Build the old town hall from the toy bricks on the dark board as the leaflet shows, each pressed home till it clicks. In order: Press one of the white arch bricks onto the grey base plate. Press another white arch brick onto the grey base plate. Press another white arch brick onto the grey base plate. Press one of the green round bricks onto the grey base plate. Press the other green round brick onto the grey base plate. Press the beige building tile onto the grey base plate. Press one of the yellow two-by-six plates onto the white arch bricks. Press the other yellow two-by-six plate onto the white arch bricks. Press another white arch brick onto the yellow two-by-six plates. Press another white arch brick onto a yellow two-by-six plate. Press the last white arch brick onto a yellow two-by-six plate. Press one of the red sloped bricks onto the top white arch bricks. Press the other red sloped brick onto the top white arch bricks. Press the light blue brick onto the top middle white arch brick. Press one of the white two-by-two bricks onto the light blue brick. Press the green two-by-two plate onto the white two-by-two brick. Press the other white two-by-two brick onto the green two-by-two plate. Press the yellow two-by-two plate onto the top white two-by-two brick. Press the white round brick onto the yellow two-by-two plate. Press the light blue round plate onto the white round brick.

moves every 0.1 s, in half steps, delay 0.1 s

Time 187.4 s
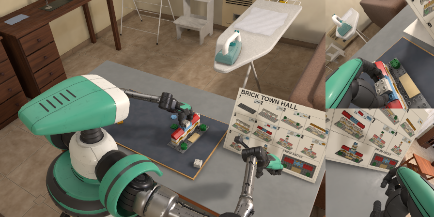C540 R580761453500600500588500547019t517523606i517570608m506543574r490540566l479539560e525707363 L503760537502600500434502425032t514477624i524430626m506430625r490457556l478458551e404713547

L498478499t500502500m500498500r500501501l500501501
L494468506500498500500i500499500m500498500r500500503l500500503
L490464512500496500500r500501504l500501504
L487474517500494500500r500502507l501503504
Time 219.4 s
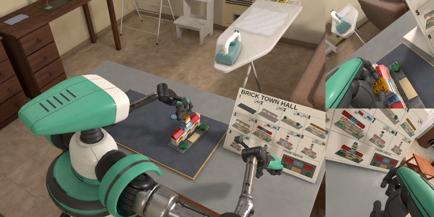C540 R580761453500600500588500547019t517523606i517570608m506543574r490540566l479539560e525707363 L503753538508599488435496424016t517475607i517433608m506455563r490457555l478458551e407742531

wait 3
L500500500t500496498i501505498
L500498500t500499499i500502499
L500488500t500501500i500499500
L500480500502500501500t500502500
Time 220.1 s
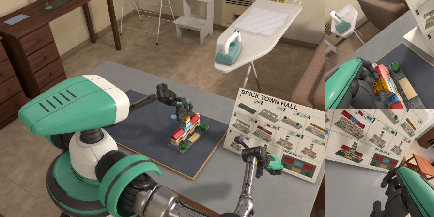C540 R580761453500600500588500547019t517523606i517570608m506543574r490540566l479539560e525707363 L503753538508599488435496424016t517475607i517433608m506455563r490457555l478458551e406743531

L498482499512500508500t500503500i500498500
L496492499521500515500t499505500i499494500m500501504r500501502l500501501
L496496499517500512500t499503500m500502507r500502506l501502505
Lt500501500m500502507r500502504l500501504
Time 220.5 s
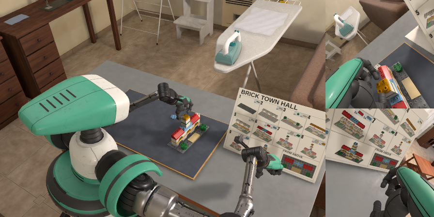C540 R580761453500600500588500547019t517523606i517570608m506543574r490540566l479539560e525707363 L503750538503600496435499424021t517478607i517430608m506456564r490457556l478459551e409741532

L500500500m500500506r501503504l500501503
Lt501497500i501504500m500499505r500501506l501501505
Lt501491500i501509500
Lt501490500i501507500
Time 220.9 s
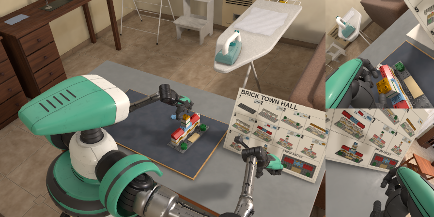C540 R580761453500600500588500547019t517523606i517570608m506543574r490540566l479539560e525707363 L502750538501600499435500424022t517479607i517427608m506457572r490460562l478461556e410740532

Lt500497499i500502499r500499500
Lt499504499i500502499r500500501
Lt500500499i501505500
Lt500499500
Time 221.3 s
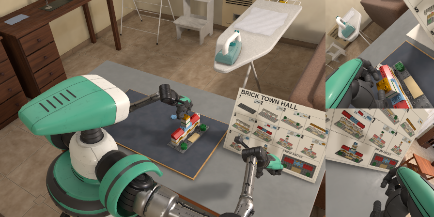C540 R580761453500600500588500547019t517523606i517570608m506543574r490540566l479539560e525707363 L503750538501600499435500424013t517473606i517434607m506456574r490459566l479461559e410740532

Lt501497500
Lt501496500i500501500
Lt500496500
Lt500500499i500501500r500500499
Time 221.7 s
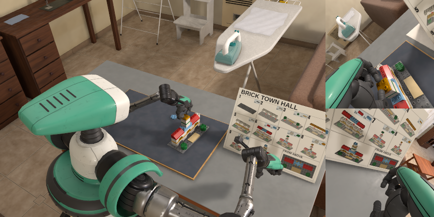C540 R580761453500600500588500547019t517523606i517570608m506543574r490540566l479539560e525707363 L503750538501600499435500424008t518471606i518439608m506456574r490460567l479461560e410740532

Lt500499499i500504498m500500499r500500498l500500499
Lt500501500i500501499m500500501r500500499l500499500
L500504500t500498500i500502499m500500499
L500506500t500498501i500498501m500500501r500500501l500500501
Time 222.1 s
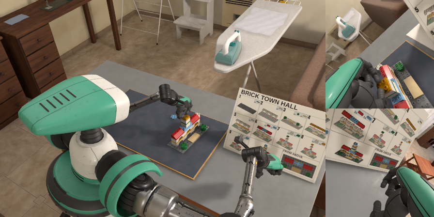C540 R580761453500600500588500547019t517523606i517570608m506543574r490540566l479539560e525707363 L502750538501600499435500424005t518469605i518441607m506456573r490460565l479461559e410740532

L498506499
hold
hold
L500500500
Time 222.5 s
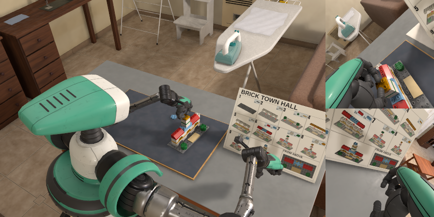C540 R580761453500600500588500547019t517523606i517570608m506543574r490540566l479539560e525707363 L502751538501600499435500424004t518467606i518439607m506456574r490460566l478461560e409740532

L500502500t500501500i499499501
L500508500
L500514500
L500518500
L500520500
L500518500
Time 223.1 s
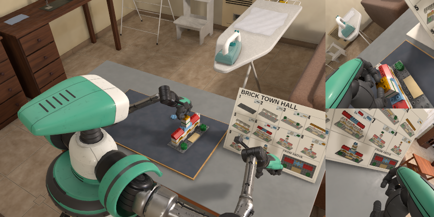C540 R580761453500600500588500547019t517523606i517570608m506543574r490540566l479539560e525707363 L502752538502600499435501424004t518467605i518439607m506456574r490460566l478461560e409741532

L499518502
L499520502t500501502
L500520500
L500522500i499498503
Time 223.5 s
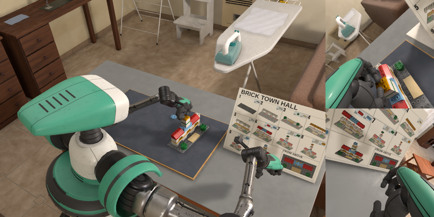C540 R580761453500600500588500547019t517523606i517570608m506543574r490540566l479539560e525707363 L502753538502600500435501424004t518467605i518439606m506456574r490460566l478461560e408741532

Lt500502503
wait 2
L500506500499500502500t500502504
L500492500500500500500t500506505i498494504
L501482504500502500500t500510506i498491503
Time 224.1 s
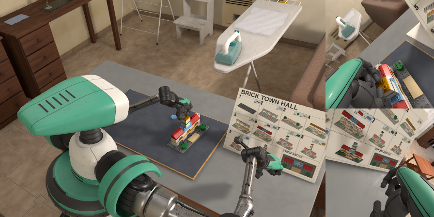C540 R580761453500600500588500547019t517523606i517570608m506543574r490540566l479539560e525707363 L502753538502600500435501424003t517466605i518439607m506456574r490460566l478461560e409741532

L503474509500504500500t500510504i498492501
L509468517500510500500t500503499i500499498
L513468525500514500500t500498496i501502498
L512476529500514500500i501503498
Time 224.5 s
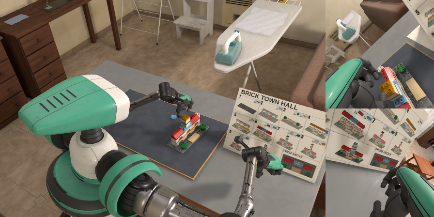C540 R580761453500600500588500547019t517523606i517570608m506543574r490540566l479539560e525707363 L504748540502600500432501426017t517476610i517431610m506456574r490460566l478461560e410739533

L510486522500510500500t500498498
L507492512500506500500t500499499
hold
hold
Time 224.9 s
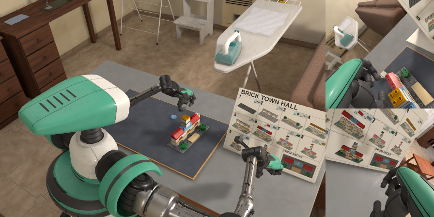C540 R580761453500600500588500547019t517523606i517570608m506543574r490540566l479539560e525707363 L506744545501600500427500432012t517473607i518434608m506456574r490460566l478461560e411736534

hold
hold
Lt500502504i499496506m499500504
Lt501513514i500484515m499498521
Lt502524517i501470516m498477541
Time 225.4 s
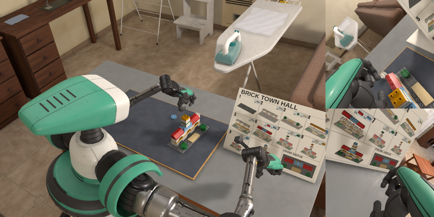C540 R580761453500600500588500547019t517523606i517570608m506543574r490540566l479539560e525707363 L506744545501600500427501432013t517473607i517433609m506457575r490460566l478461560e411736534

Lt501532512i503468509m500445544
Lt498526504i505482502m501447527
Li505494500m502464509
Lt497507498i504497499m501483500
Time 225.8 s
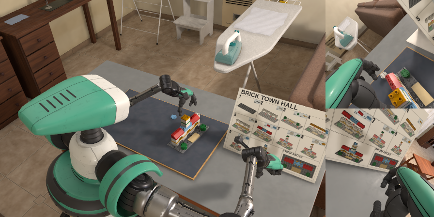C540 R580761453500600500588500547019t517523606i517570608m506543574r490540566l479539560e525707363 L506744545501600500427501432092t517508624i521398626m506405626r490460566l478461560e411736534

hold
Li501497499
hold
hold
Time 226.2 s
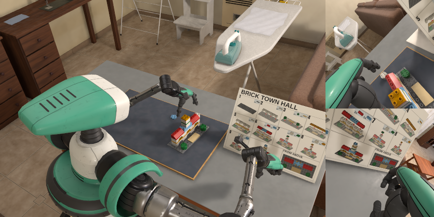C540 R580761453500600500588500547019t517523606i517570608m506543574r490540566l479539560e525707363 L506744545501600500427501432096t515512623i524394624m506394625r490460566l478461560e411736534

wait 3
L503500509500504500500t500491502i500505501m500503500
L510502522500510500500t500485502i500511501m500508500
L515508534500516500500t500483502i500514501m500512500
L521516542500522500500t500487500i500512500m500512500
